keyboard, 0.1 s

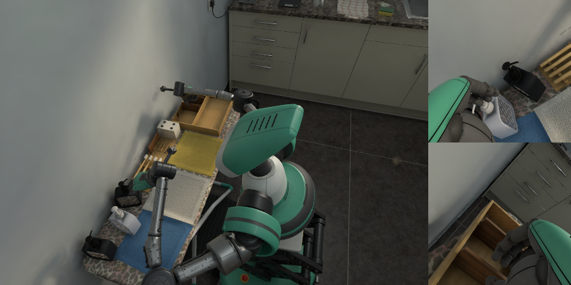R -197 1066 1219, 6 100 5, 24 -6 97, 20, tips 15 29 124, 21 64 125, 4 64 125, -13 65 121, -28 67 109. L -289 911 542, 0 100 0, 95 0 -30, 96, tips 15 12 123, 21 -106 124, 4 -106 125, -13 -107 122, -28 -104 102. Base. Camera 1903, -4 76 65, 100 5 0

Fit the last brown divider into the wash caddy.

R> a1 r7 s3 q1 x1
